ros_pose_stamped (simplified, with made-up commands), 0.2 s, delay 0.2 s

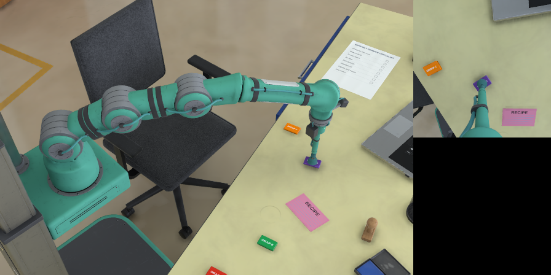R 680 -445 809, 0 0 -100, 0 -100 0, 0. Camera -317 -1078 2207, 44 51 -74, 73 -68 -3
pose: {position: {x: 0.6796, y: -0.4454, z: 0.8095}, orientation: {x: 1.000, y: 0.000, z: 0.000, w: 0.000}}
gripper: {position: 0.0000}

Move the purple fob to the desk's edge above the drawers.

pose: {position: {x: 0.6791, y: -0.4452, z: 0.8501}, orientation: {x: 1.000, y: 0.000, z: 0.000, w: 0.000}}
